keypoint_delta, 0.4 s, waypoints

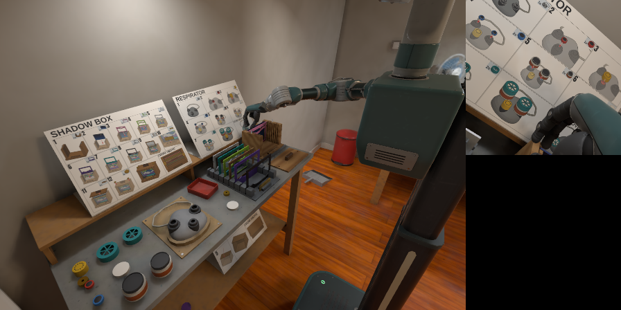R 65 414 1009, -22 96 17, -72 -28 64, 10, tips 15 34 125, 24 59 126, 7 60 125, -10 40 65, -22 40 59. Base. Camera 1447, -2 50 87, 100 4 0

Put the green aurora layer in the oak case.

R416519376540503470531513477t500500500i500500500m500500500r500500501l501499501 B500500500
